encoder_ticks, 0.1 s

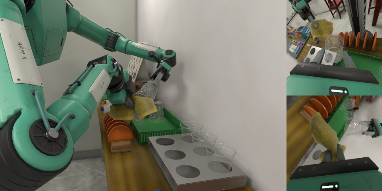R joints 25 40 -65 136 18 -60 104, 397 -15 233, 46 60 -65, 19 65 73, 16. L joints 60 50 -78 88 128 -84 37, 498 202 246, -52 -66 -55, -34 75 -57, 59. Torso joints 817. Base. Camera 347 -817 452, 11 97 -23, 99 -11 0
2330,2502,1303,3595,2257,1363,3236,16,2728,2621,1163,3054,3508,1096,2466,59,817,0,0,2048

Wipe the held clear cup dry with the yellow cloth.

2261,2500,1329,3598,2166,1473,3265,9,2697,2608,1172,3023,3596,1078,2437,57,818,0,0,2048
